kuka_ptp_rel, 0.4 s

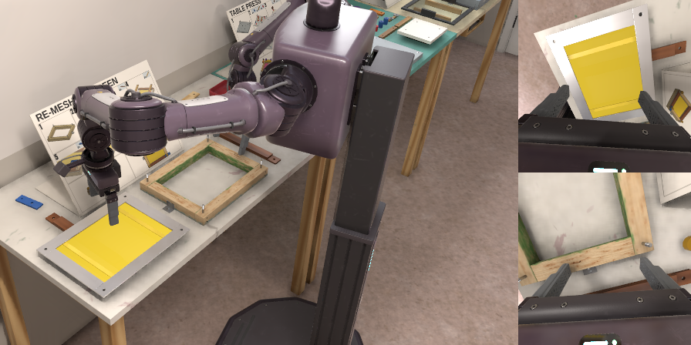R joints 82 66 -121 121 -47 -19 -108, 347 -224 52, 10 16 -98, 89 -45 1, 110. L joints 110 58 -126 106 -69 5 10, 452 304 166, 0 0 -100, 81 -59 0, 110. Torso joints 823. Base. Camera -221 1227 1131, 24 -76 -61, -93 -35 7

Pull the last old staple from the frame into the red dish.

R: PTP_REL {A1 1.22, A2 -12.66, A3 1.99, A4 3.06, A5 -15.64, A6 -2.08, A7 17.64}
R: GRIP(60.3)
L: PTP_REL {A1 -0.05, A2 -0.14, A3 0.03, A4 -0.06, A5 0.00, A6 0.02, A7 0.08}
SET_base({forward -0.5, left 0.2, turn_left -0.01})
